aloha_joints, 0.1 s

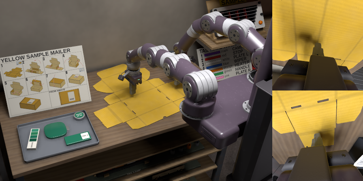R joints -5 70 15 64 0 32 -85, 542 -145 894, -1 0 -100, 100 0 -1, 0. L joints -8 94 -2 34 0 54 -81, 611 108 886, -1 0 -100, -100 -1 1, 0. Torso joints 871. Base. Camera -667 990 2050, 65 -46 -60, -56 -83 3
[-0.148, 1.639, -0.027, 0.589, -0.003, 0.945, -1.411, 0.00, -0.092, 1.213, 0.257, 1.117, -0.001, 0.557, -1.480, 0.00, 0.871, 0.000, 0.000, 0.000]

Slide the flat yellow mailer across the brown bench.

[-0.145, 1.696, -0.041, 0.543, -0.003, 0.945, -1.413, 0.00, -0.092, 1.214, 0.257, 1.117, -0.001, 0.557, -1.481, 0.00, 0.871, 0.000, 0.000, 0.000]
